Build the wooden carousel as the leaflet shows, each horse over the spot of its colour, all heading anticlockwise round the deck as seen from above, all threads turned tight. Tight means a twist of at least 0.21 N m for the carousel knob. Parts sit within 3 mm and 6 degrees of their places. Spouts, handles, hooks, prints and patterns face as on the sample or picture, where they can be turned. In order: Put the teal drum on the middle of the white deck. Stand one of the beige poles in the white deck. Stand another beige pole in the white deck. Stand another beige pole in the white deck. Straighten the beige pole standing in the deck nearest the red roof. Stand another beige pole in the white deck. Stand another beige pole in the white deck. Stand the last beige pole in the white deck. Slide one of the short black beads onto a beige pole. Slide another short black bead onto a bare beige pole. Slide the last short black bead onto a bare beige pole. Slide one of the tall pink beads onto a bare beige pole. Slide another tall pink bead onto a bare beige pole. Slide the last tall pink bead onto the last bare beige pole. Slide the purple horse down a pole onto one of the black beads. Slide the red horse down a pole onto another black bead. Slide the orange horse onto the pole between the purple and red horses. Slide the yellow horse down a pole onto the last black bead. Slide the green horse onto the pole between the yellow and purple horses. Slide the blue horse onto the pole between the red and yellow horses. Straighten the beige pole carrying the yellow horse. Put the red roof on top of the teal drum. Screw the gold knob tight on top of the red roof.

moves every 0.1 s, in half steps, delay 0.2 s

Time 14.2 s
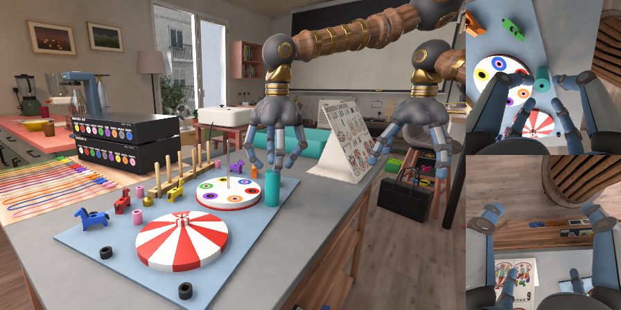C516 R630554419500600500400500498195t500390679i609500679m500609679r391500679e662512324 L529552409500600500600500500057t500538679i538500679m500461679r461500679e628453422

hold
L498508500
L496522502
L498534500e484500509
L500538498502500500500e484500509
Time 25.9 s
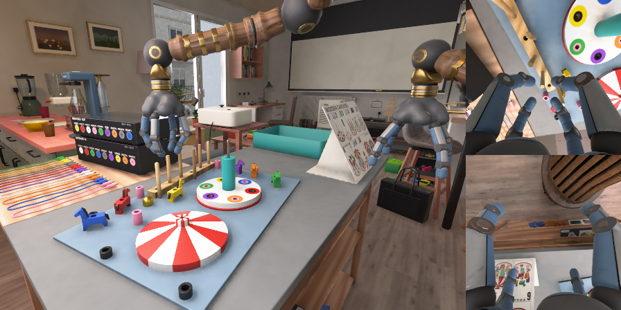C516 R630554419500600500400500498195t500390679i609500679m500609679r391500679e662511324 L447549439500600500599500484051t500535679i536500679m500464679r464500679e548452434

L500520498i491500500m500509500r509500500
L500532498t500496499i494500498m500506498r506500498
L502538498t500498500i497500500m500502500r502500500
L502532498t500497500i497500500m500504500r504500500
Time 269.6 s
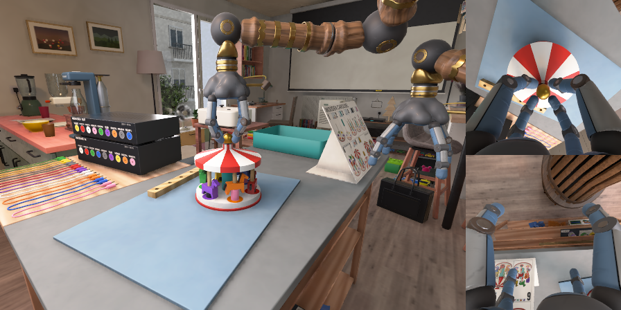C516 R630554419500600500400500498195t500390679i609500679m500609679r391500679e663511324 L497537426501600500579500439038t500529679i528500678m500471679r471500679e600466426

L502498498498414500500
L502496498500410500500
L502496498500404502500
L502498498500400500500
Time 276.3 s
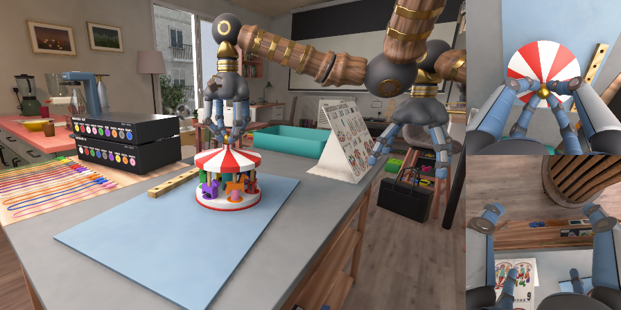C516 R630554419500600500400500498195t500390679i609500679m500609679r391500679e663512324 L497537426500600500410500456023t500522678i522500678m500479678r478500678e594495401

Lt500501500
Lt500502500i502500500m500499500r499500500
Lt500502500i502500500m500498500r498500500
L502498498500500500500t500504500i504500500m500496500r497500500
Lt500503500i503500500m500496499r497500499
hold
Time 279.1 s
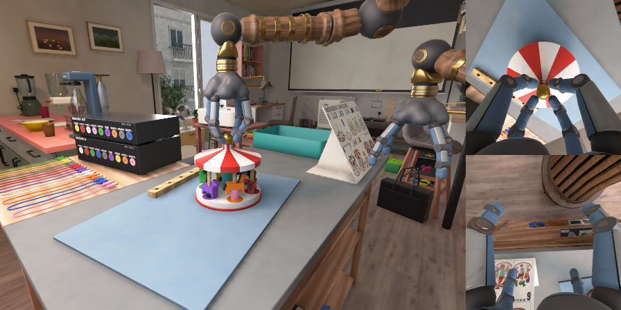C516 R630554419500600500400500498195t500390679i609500679m500609679r391500679e663512324 L497537426500600500589500455037t500529678i529500678m500472678r471500679e600455434

L504498498498398500500
L504496498498398500500e487444523
L502496498500398502500
L502496498500400502500
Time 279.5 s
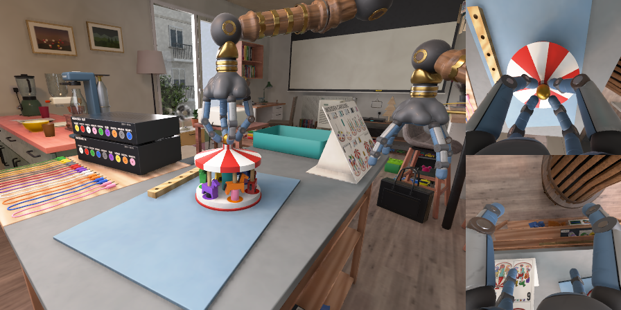C516 R630554419500600500400500498195t500390679i609500679m500609679r391500679e663512324 L497537426501600500595499531037t500529678i529500678m500472678r471500679e597442440

L502498498500402500500e481450517
L502498498500402500500
L502496498500402500500
L502496498498402500500e480456511
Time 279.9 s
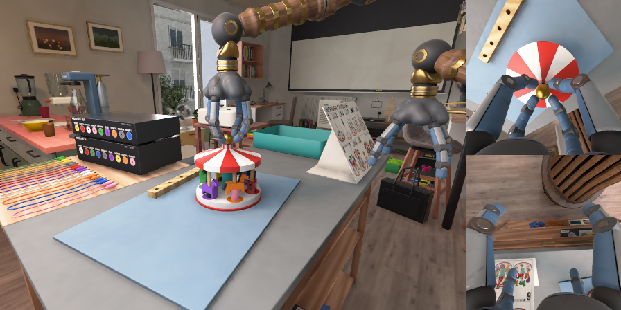C516 R630554419500600500400500498195t500390679i609500679m500609679r391500679e663512324 L497537426500600501547499588037t500529678i529500678m500472678r471500679e593430444

L504498498498404500500
L502498498500404500500e478458509
L502498498500402500500
L502496498500402502500
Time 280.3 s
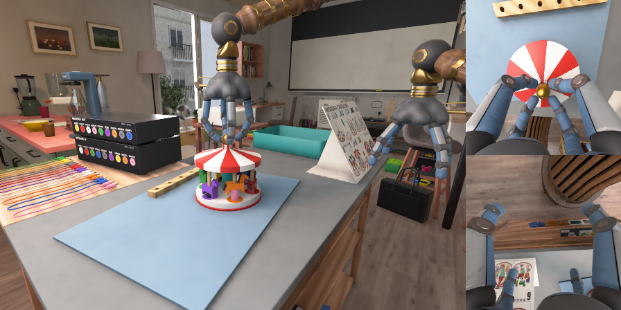C516 R630554419500600500400500498195t500390679i609500679m500609679r391500679e663511324 L497537426500600500474500597037t500529678i529500678m500472678r471500679e588421446

L502498498500408502500e480464505
L502496498500420500500
L504496498500438500500
L502498498500466500500
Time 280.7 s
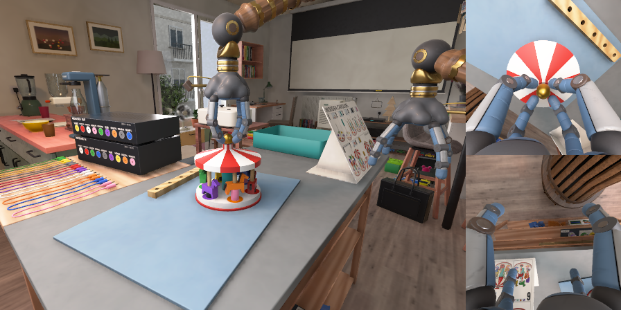C516 R630554419500600500400500498195t500390679i609500679m500609679r391500679e663512324 L497537426499600500416499555037t500529678i529500678m500472678r471500679e583412448

hold
hold
L502496498500500500500
hold
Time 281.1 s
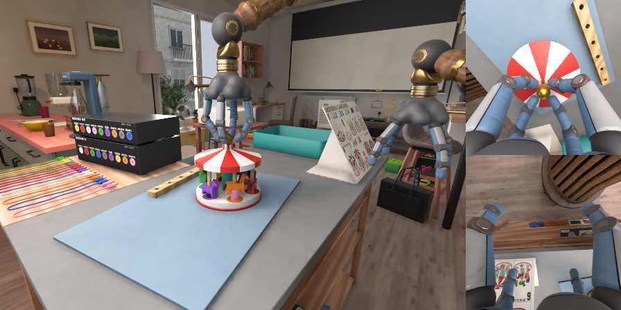C516 R630554419500600500400500498195t500390679i609500679m500609679r391500679e663512324 L497537426500600500404500527037t500529678i529500678m500472678r471500679e581409448

L502498498
Lt500498500i498500500m500503500r503500500
Lt500496500i496500500m500504500r505500500
Lm500504500
Lt500496500i496500500m500505500r505500500
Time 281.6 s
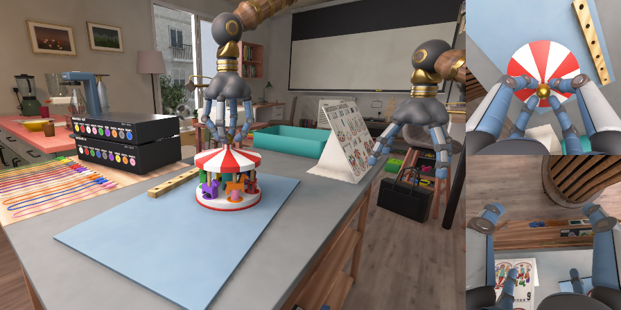C516 R630554419500600500400500498195t500390679i609500679m500609679r391500679e663512324 L497537426500600500404500527037t500528678i528500678m500472679r472500679e581409448

Lt500496500i496500500m500505500r505500500
Lt500496500i496500500m500505500r505500500
Lt500501500i500500501m500501499r501500499
Lt500496498i493500497m500507496r508500496
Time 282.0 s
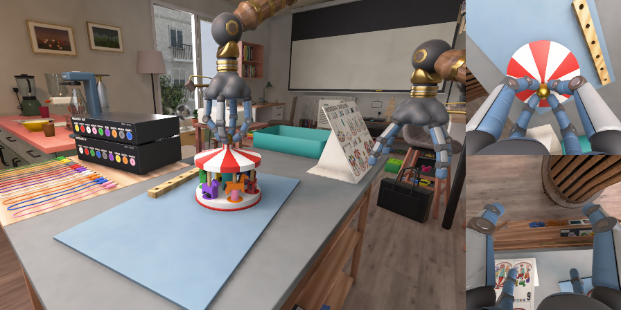C516 R630554419500600500400500498195t500390679i609500679m500609679r391500679e663512324 L497537426500600500404500527027t500524679i524500679m500477679r477500679e581409448

Lt500492495i487500492m500514492r514500492
Lt500488494i482500490m500517491r518500490
L502496498500506500500i484500491
L502496498500528500500t500492496i487500493m500513493r514500493
L502496498500552500500t500494497i490500495m500511495r512500494
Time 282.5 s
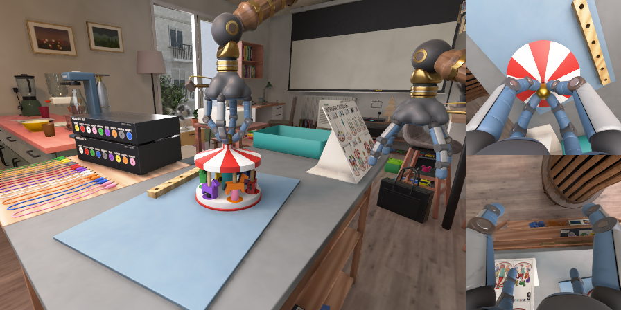C516 R630554419500600500400500498195t500390679i609500679m500609679r391500679e663512324 L497537426500600500404500528023t500522678i523500678m500479678r478500678e581409448

L502496498500574500500t500493497i489500494m501512494e518526497
L502498498500590502500t500491495i486500492m501514492r515500492
L502498498500596500500t500490494i484500491m501516491r517500491e522534495
L502498498500598500500
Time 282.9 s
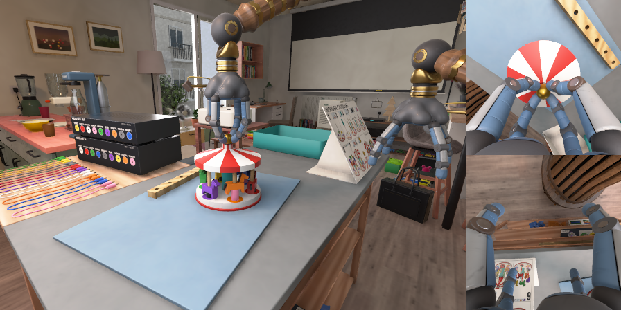C516 R630554419500600500400500498195t500390679i609500679m500609679r391500679e663512324 L497537426500600500420500560024t500522678i523500678m500479678r478500678e584413448

L502498498502598500500t500490495
L502496498502596500500e522540491
L502498498500596500500
L502498498500598500500
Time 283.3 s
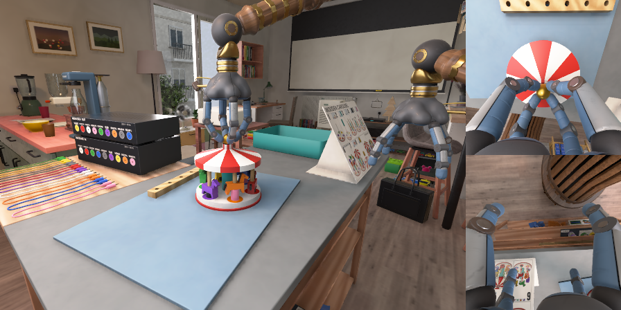C516 R630554419500600500400500498195t500390679i609500679m500609679r391500679e663512324 L497537426500600500482500598023t500522677i522500678m500479678r479500678e589422446

L502498498502598500500e518544487
L502498498502600500500
L504498498500602500500e517548483
L504498498500602500500
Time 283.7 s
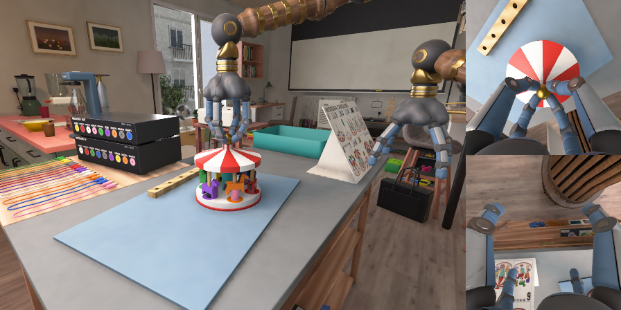C516 R630554419500600500400500498195t500390679i609500679m500609679r391500679e663511324 L497537426500600500553500585023t500522678i522500678m499479678r478500678e593432443

L502498498502602500500
L502498498502602500500e513554477
L504498498500602500500
L504498498500602500500
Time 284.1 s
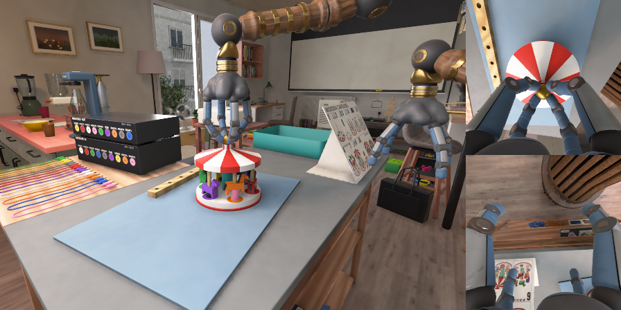C516 R630554419500600500400500498195t500390679i609500679m500609679r391500679e663512324 L497537426500600500595500532023t500522678i522500678m499479678r479500678e597443439

L502498498500602500500e507554472
L502498498500600498500
L504498498502600498500
L504498498502602500500e503560460
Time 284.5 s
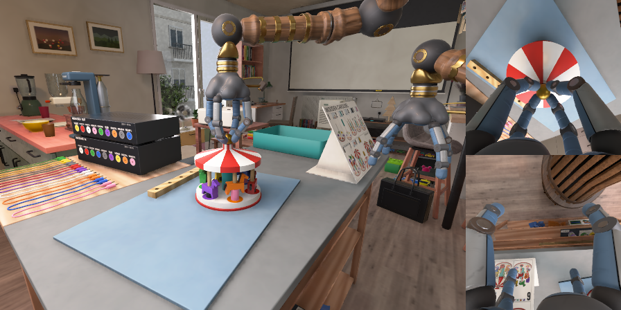C516 R630554419500600500400500498195t500390679i609500679m500609679r391500679e663512324 L497537426500600500590500456023t500522678i522500678m499479678r478500678e600456433

L504498498500602500500i485501492m503516492
L504498498500602500500e494560456
L502498498502602498500
L502498498502602498500e486562452
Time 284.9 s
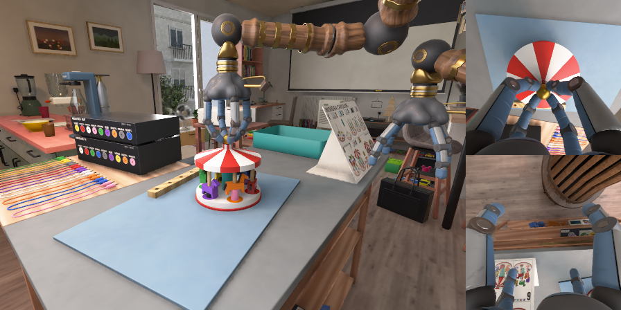C516 R630554419500600500400500498195t500390679i609500679m500609679r391500679e663511324 L497537426500600499525499403023t500522678i522500678m499479678r478500678e601469424

L502498496500602500500
L502498496500600500500e484558447
L502498496502588500500e489526474
L502498496502570498500e494508492
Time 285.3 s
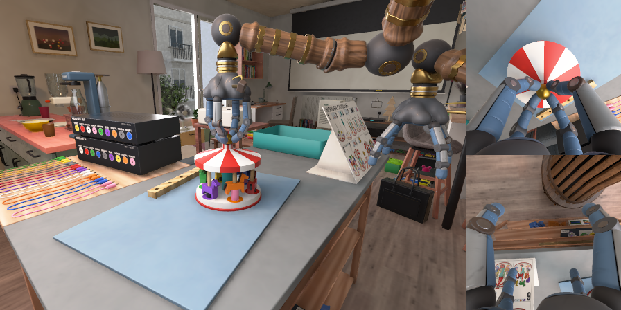C516 R630554419500600500400500498195t500390679i609500679m500609679r391500679e663512324 L497537426500600499449499414023t500522678i522500678m500479678r478500678e599484413

L502498498500542500500
L502498498500516500500
Lm502514493r516500492
Lt500493496i490500495m502510495r512500494
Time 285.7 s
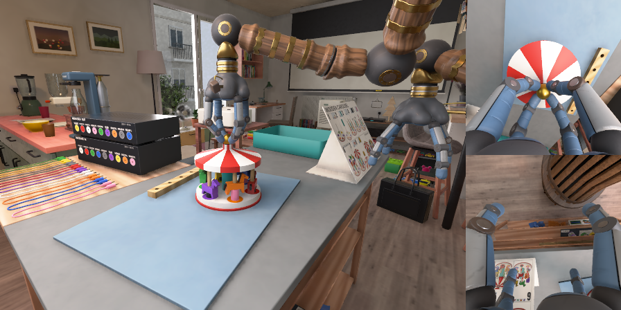C516 R630554419500600500400500498195t500390679i609500679m500609679r391500679e663512324 L497537426500600500413500451023t500522678i522500678m500479678r479500678e597488408

Lt500494497i491500496m502509496r510500495
Lt500497499i496500498m501504498r505500498
Lt500499500i499500500m499500500r500501500
Lt500501500i501500500m500499500r499500500
Lt500502500i501500500m500499500r499500500
L502498498t500502499i502500499m500498499r498500499
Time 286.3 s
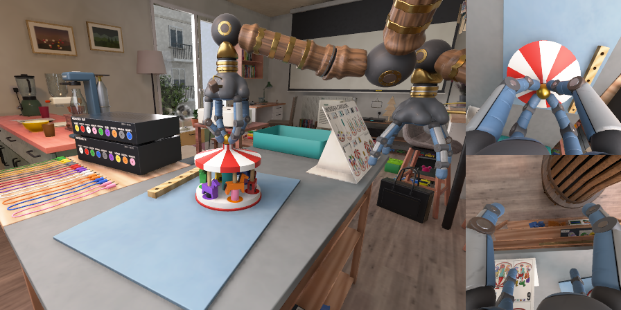C516 R630554419500600500400500498195t500390679i609500679m500609679r391500679e663512324 L497537426500600500412500452026t500523679i524500678m500477679r477500679e597488408

Lt500504499i504500499m500497499r497500499
Lt500502499m500497499r497500499
Lt500502500i502500500m500496500r497500500
Lt500501501i501500501m500497501r497500501
Lt500502501i501500501
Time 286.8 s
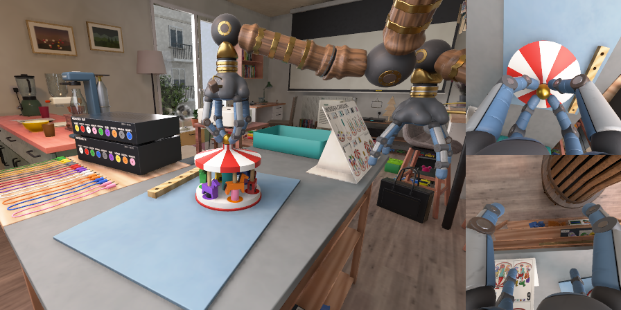C516 R630554419500600500400500498195t500390679i609500679m500609679r391500679e663512324 L497537426500600500412500452032t500527677i527500677m500475678r474500678e597488408

L502496498500498500500m500498501
L502496498500494500500
L502498498500474500500
L502498498500446500500e513466536
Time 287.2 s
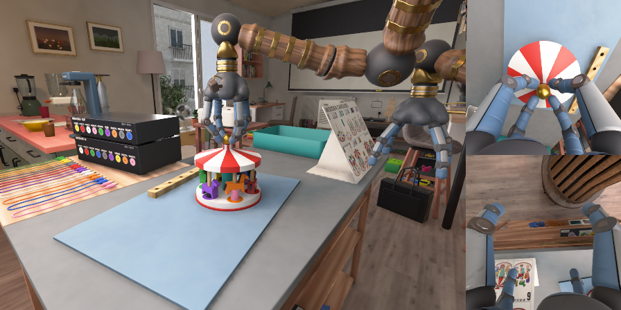C516 R630554419500600500400500498195t500390679i609500679m500609679r391500679e663512324 L497537426500600500413500451037t500528678i528500678m500472679r472500679e597488408

L504498500500422502500
L504498498500408502500e516440553
L502496498500400500500
L502496498500398500500e506434552
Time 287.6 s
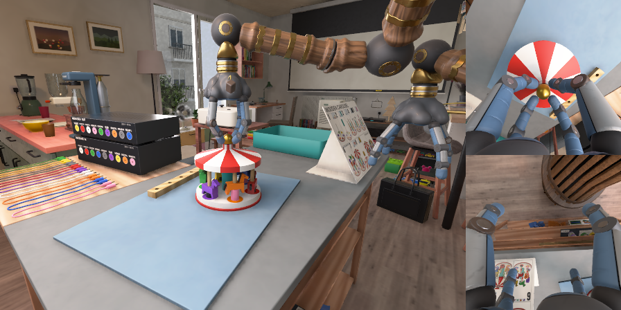C516 R630554419500600500400500498195t500390679i609500679m500609679r391500679e663512324 L497537426500600500443500418038t500528678i528500678m500471679r472500679e599482414

L502498498498398500500
L502498498498400500500e502436542
L502496498498400500500
L502496498498398500500e495438538
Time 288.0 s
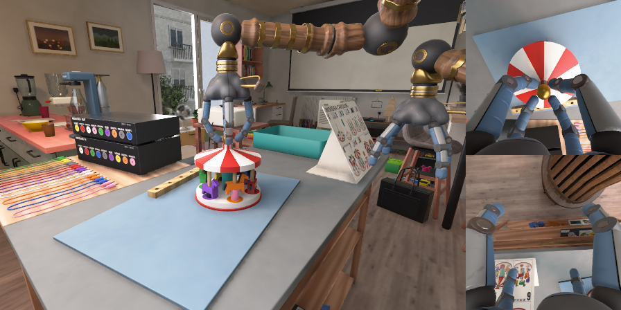C516 R630554419500600500400500498195t500390679i609500679m500609679r391500679e663512324 L497537426501600500518500402038t500529678i528500678m500471679r472500679e601468425

L502498498500398502500
L502498498500398502500e493440532
L504496498498400500500
L502496500500400500500
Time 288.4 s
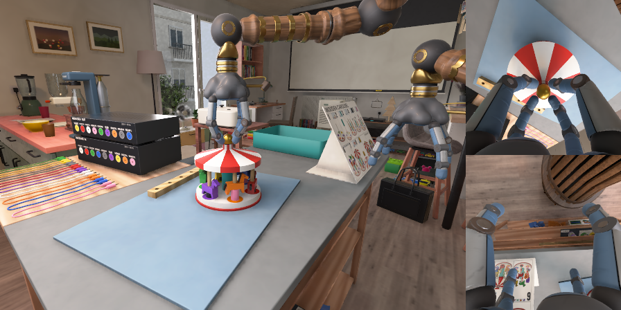C516 R630554419500600500400500498195t500390679i609500679m500609679r391500679e663512324 L497537426500600500582500442038t500529678i528500678m500471679r472500679e600454434

L502498498500398500500e485444525
L502498496500398500500
L502496498500398500500
L502496498498398500500e483448519
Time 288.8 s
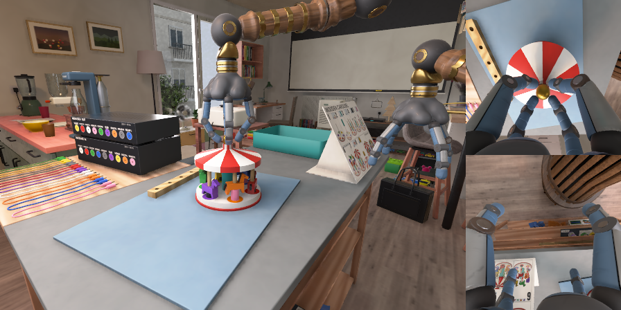C516 R630554419500600500400500498195t500390679i609500679m500609679r391500679e663512324 L497537426501600501599499516038t500529678i528500678m500471679r472500679e596442440

L502496498498400500500
L502498498500400502500e481450515
L504498498500400502500
L502496498500402500500
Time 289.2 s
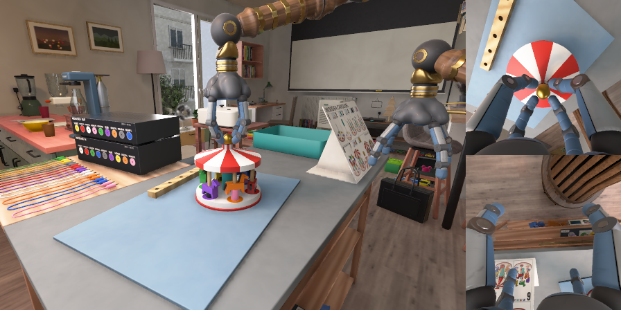C516 R630554419500600500400500498195t500390679i609500679m500609679r391500679e663512324 L497537426500600500559500581038t500529678i528500678m500471679r472500679e592430444

L502496498500404500500e478460509
L502498500500404500500
L502498498498404500500e478460507
L502498498498404500500
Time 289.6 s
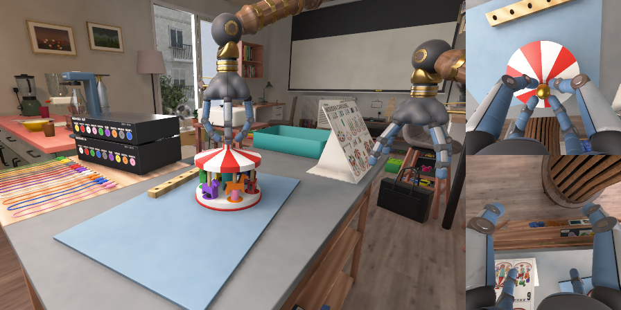C516 R630554419500600500400500498195t500390679i609500679m500609679r391500679e663512324 L497537426500600501488499599038t500529678i528500678m500471679r472500679e588420446

L502496498500402500500
L504498498500402500500e480462505
L504498498500410500500
L502496498500426500500
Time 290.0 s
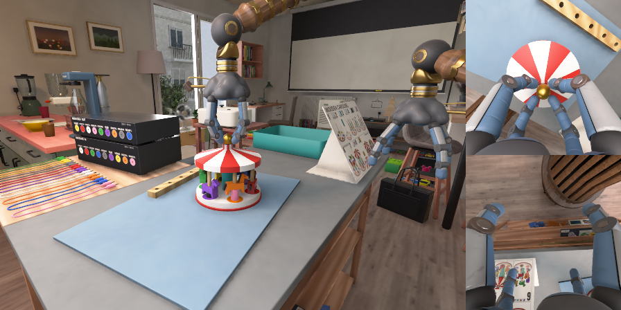C516 R630554419500600500400500498195t500390679i609500679m500609679r391500679e663511324 L497537426500600500424500565038t500529678i528500678m500471679r472500679e583412448

L502496498500448502500
L502498498498474500500
hold
L502498498500500500500
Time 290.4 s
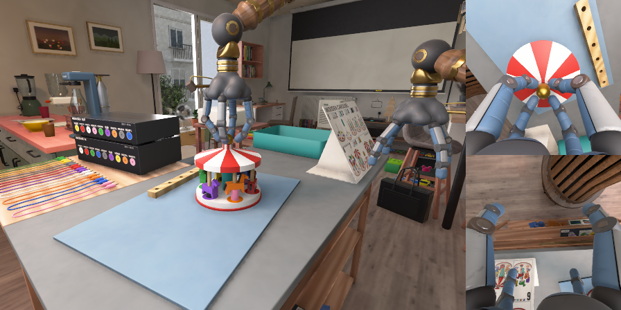C516 R630554419500600500400500498195t500390679i609500679m500609679r391500679e663512324 L497537426500600500402500521038t500529678i528500678m500471679r472500679e579406448

hold
hold
Lt500496500i497500500m500504500r504500500
Li496500500m500505500r505500500
Lt500496500r505500500
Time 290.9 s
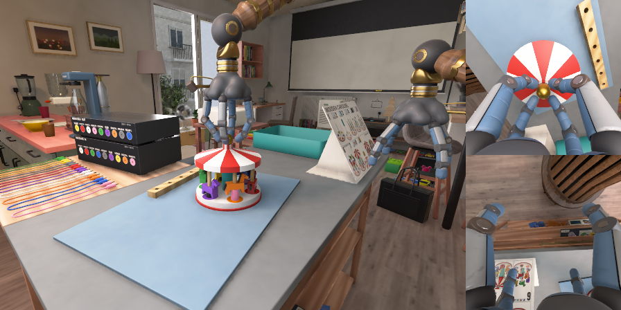C516 R630554419500600500400500498195t500390679i609500679m500609679r391500679e663512324 L497537426500600500402500520038t500528678i528500678m500471679r472500679e579406448

Lt500496500i496500500m500505500r505500500
Lt500496500i496500500m500505500r505500500
Lt500501500i496500500m500505500r505500500
Lt500499500i499500500m500502499r503500499
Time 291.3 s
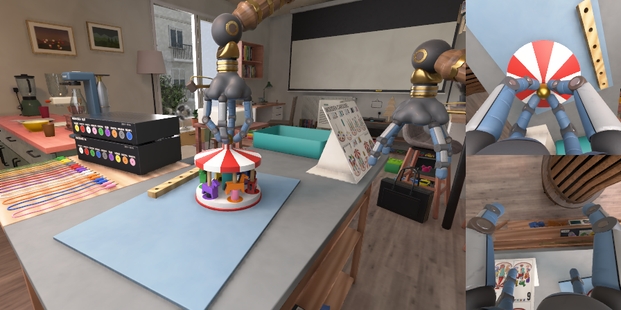C516 R630554419500600500400500498195t500390679i609500679m500609679r391500679e663512324 L497537426500600500402500520027t500524679i524500679m500477679r477500679e579406448

Lt500494497i492500496m500509495r509500495
Lt500488495i486499492m500514492r515500491
Lt500487493i483499490m500517490r518500489
L502496498500510500500e498498500
L502496498500532500500i484500491e504506500
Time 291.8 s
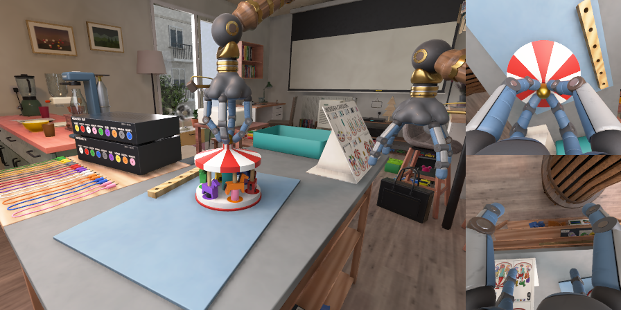C516 R630554419500600500400500498195t500390679i609500679m500609679r391500679e663512324 L497537426500600500402500520024t500523679i523500679m500479679r479500679e579406448

L502496498500558500500t500489494m501516491
L504496498502580500500r517501491
L502496498502594500500e522534497
L502498498500598500500
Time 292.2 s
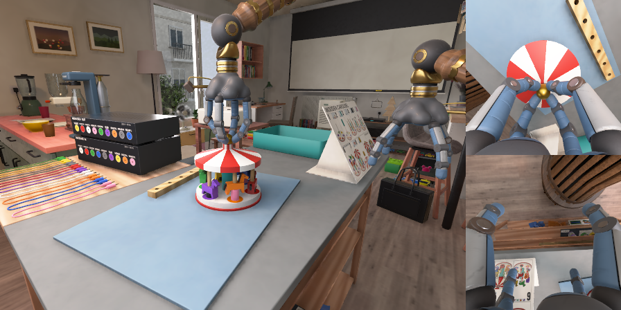C516 R630554419500600500400500498195t500390679i609500679m500609679r391500679e663512324 L497537426500600500407500537023t500522678i522500678m499479678r479500678e580408448

L502498498500598500500e522536495
L502498498502598500500
L502498498502598500500
L502498498500598500500e522542491
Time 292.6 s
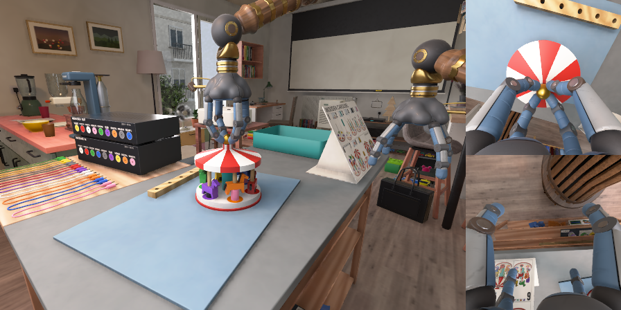C516 R630554419500600500400500498195t500390679i609500679m500609679r391500679e663512324 L497537426500600500461500592023t500522678i522500678m499479678r479500678e585416447

L502498498500598500500
L502498498502598500500e520544489
L502498498502598500500
L502498498500598500500e520542487
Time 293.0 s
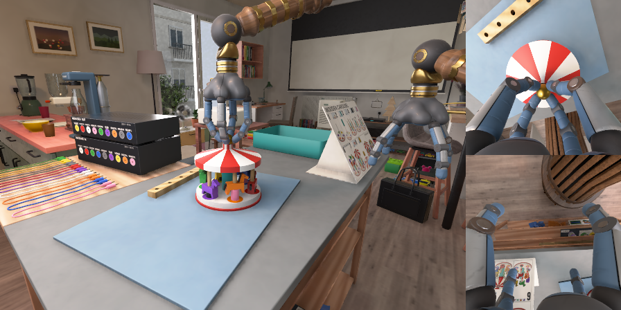C516 R630554419500600500400500498195t500390679i609500679m500609679r391500679e663511324 L497537426500600500535500594023t500522678i522500678m499479678r479500678e590426445

L502498498500598500500
L502498498502600500500
L504498498502602500500e517552479
L504498498500602500500
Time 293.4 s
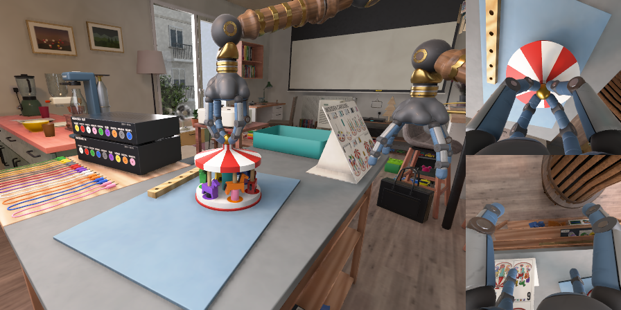C516 R630554419500600500400500498195t500390679i609500679m500609679r391500679e663512324 L497537426500600500585500553023t500522678i522500678m499479678r479500679e595436442

L502498498500602500500e513554475
L502498498500604500500
L502498498500604500500e509558472
L504498498500604498500
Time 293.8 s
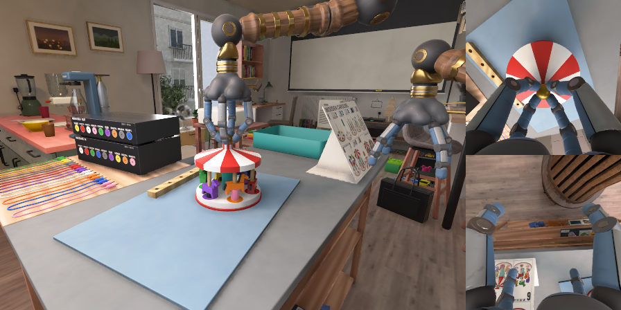C516 R630554419500600500400500498195t500390679i609500679m500609679r391500679e663511324 L497537426500600500595500469023t500522678i522500678m499479678r479500679e599448437

L502498498502602498500i485502492m502516491
L502498498502602500500e503558464
L504498498502604500500
L504498498500604500500e498562456
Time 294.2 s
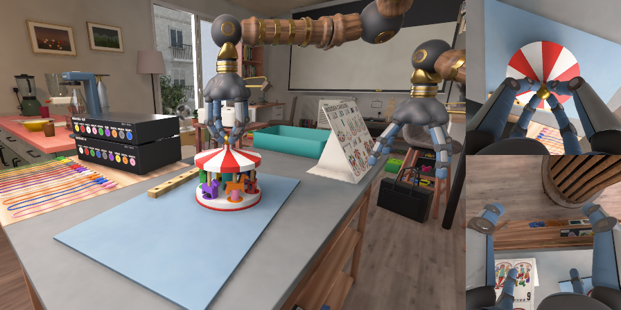C516 R630554419500600500400500498195t500390679i609500679m500609679r391500679e663512324 L497537426500600499553499415023t500522678i522500678m499479678r479500679e600461430

L502498498500602500500
L502498498500602500500e490560450
L502498496502602500500
L502498496502590498500e484552455
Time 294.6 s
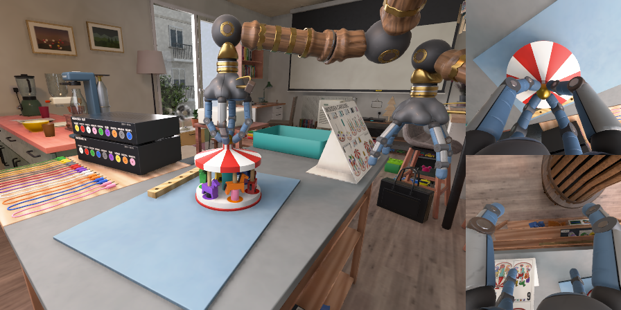C516 R630554419500600500400500498195t500390679i609500679m500609679r391500679e663512324 L497538426500600499468499405023t500522678i522501678m499479678r479500679e601475420

L502498498500572498500
L502498498500542500500
L502498496502516500500
hold
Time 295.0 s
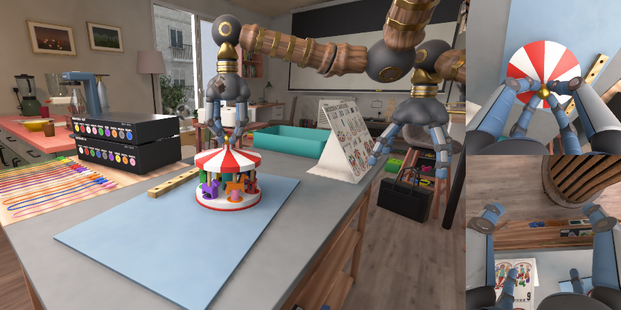C516 R630554419500600500400500498195t500390679i609500679m500609679r391500679e663512324 L497538426500600499419500441023t500522678i522501678m499479678r479500679e598487409

hold
Lt500493496i490500495m501510495r511501494
Lt500498499i498500499m500502499r503500499
L502496498t500501500i501500500m500499500r499500500
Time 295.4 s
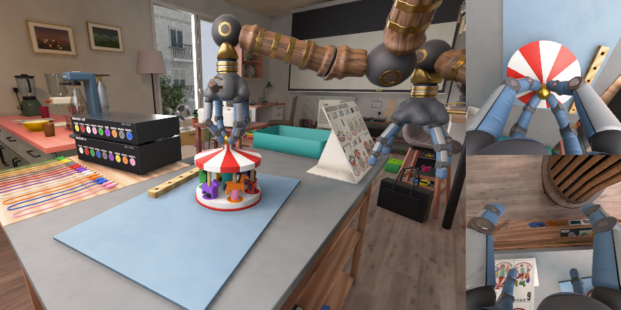C516 R630554419500600500400500498195t500390679i609500679m500609679r391500679e663512324 L497538426500600500412500453023t500522678i522501678m500479678r479500678e597488408

Lt500502500i501500500m500499500r499500500
Lt500502500i502500500m500499500r498500500
Lt500502500i502500500m500498500r498500500
Lt500503500i504500500m500496500r496500500
L502498498i502500500
Lt500502500i502500500r496500500
Li501500500m501498500
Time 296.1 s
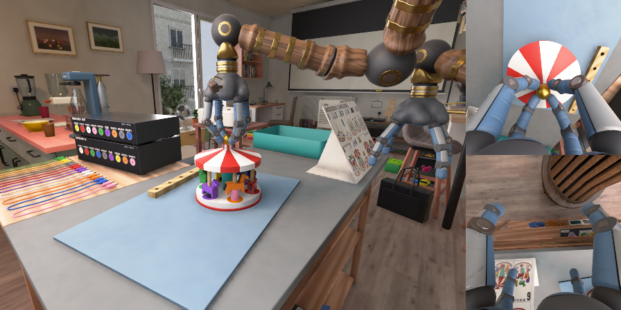C516 R630554419500600500400500498195t500390679i609500679m500609679r391500679e663512324 L497537426500600500412500452032t500526678i526501678m499475679r475500679e597488408

Lt500501500i502500500
Lm501498500
hold
L502496498500496500500i501499501
L502496498500486500500
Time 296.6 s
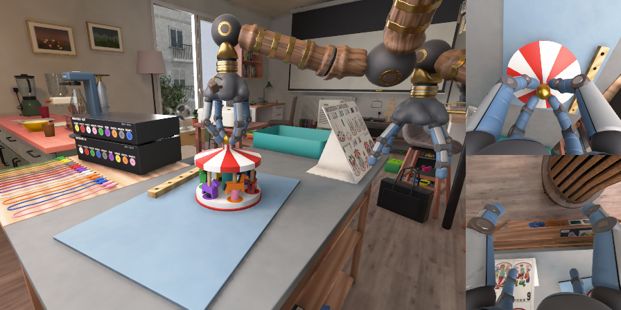C516 R630554419500600500400500498195t500390679i609500679m500609679r391500679e663512324 L497537426500600500412500452036t500528678i528501678m500472679r471500679e597488408

L502498498500460500500e509472528
L504498498500434500500
L504498498500414500500e516444551
L502498498498402502500
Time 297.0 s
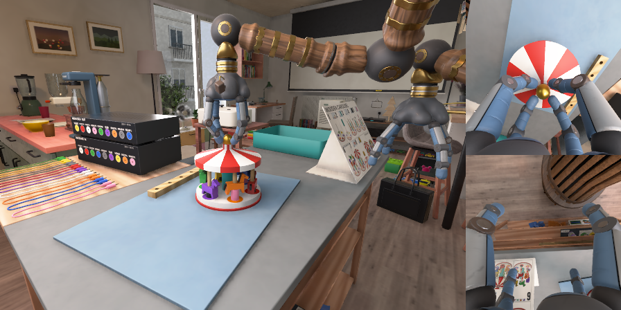C516 R630554419500600500400500498195t500390679i609500679m500609679r391500679e663512324 L497537426500600500425500434037t500528678i529500679m500471679r471500679e598485411

L502496498498398500500e508436552
L502496498500398500500
L502498498500398500500e502434546
L502498498498400500500
